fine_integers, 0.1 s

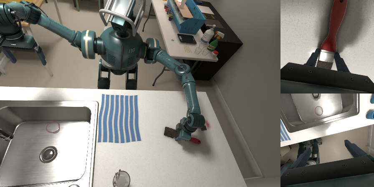R 344 -424 242, 0 0 -100, 0 -100 0, 110. L 622 331 14, -1 1 -100, 94 -33 -1, 50. Base. Camera 849 -53 757, -55 20 -81, 8 98 19
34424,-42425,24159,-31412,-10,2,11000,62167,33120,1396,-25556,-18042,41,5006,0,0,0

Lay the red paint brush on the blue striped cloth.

34429,-42429,24159,-31413,-7,-1,11000,61970,32819,2796,-25558,-18039,42,4008,-7,5,0
